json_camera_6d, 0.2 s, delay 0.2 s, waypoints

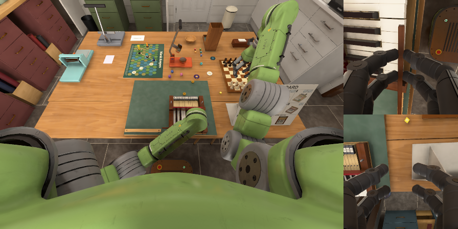R 376 -227 626, 0 45 89, 100 0 0, 34, tips 18 -25 147, 18 25 147, -18 25 147, -18 -25 147. L 90 80 684, -1 24 97, 0 97 -24, 2, tips 18 9 146, 18 -9 146, -18 -9 146, -18 9 146. Base. Head 0 63. Camera 1560, 0 -45 -89
{"right": {"position": [0.376, -0.227, 0.626], "rotation": [0.004, -0.895, 0.447, 1.000, 0.003, -0.004], "gripper": 0.034, "thumb": [0.018, -0.025, 0.147], "index": [0.018, 0.025, 0.147], "middle": [-0.018, 0.025, 0.147], "ring": [-0.018, -0.025, 0.147]}, "left": {"position": [0.090, 0.080, 0.684], "rotation": [1.000, 0.003, 0.012, 0.000, 0.972, -0.235], "gripper": 0.002, "thumb": [0.018, 0.009, 0.146], "index": [0.018, -0.009, 0.146], "middle": [-0.018, -0.009, 0.146], "ring": [-0.018, 0.009, 0.146]}, "base": [0.000, 0.000, 0.000], "head": [0.000, 1.101]}

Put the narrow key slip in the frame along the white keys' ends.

{"right": {"position": [0.376, -0.226, 0.626], "rotation": [0.004, -0.894, 0.447, 1.000, 0.003, -0.003], "gripper": 0.034, "thumb": [0.018, -0.025, 0.147], "index": [0.018, 0.025, 0.147], "middle": [-0.018, 0.025, 0.147], "ring": [-0.018, -0.025, 0.147]}, "left": {"position": [0.149, 0.087, 0.697], "rotation": [1.000, -0.001, 0.001, 0.002, 0.984, -0.177], "gripper": 0.000, "thumb": [0.018, -0.007, 0.139], "index": [0.018, 0.014, 0.134], "middle": [-0.018, 0.013, 0.135], "ring": [-0.018, -0.012, 0.134]}, "base": [0.000, 0.000, 0.000], "head": [0.000, 1.098]}
